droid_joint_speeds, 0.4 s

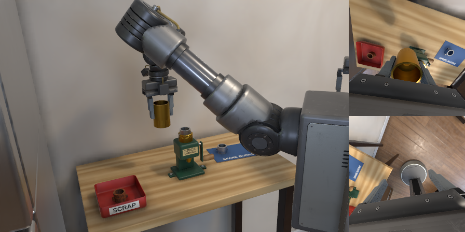R joints 152 -10 -132 92 -28 58 -157, 455 30 1113, 0 0 -100, 0 -100 0, 110. L joints 15 133 -26 107 -71 37 145, 264 636 1065, -1 1 -100, 73 -68 -1, 58. Torso joints 645. Camera -648 154 1436, 85 40 -35, 41 -91 -6

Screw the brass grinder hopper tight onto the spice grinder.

[0.00, 0.00, 0.00, 0.00, 0.00, 0.00, 0.00, 0.00, 0.01, -0.03, 0.37, 0.54, 0.06, -0.06, 0.70, 0.56, 0.001]
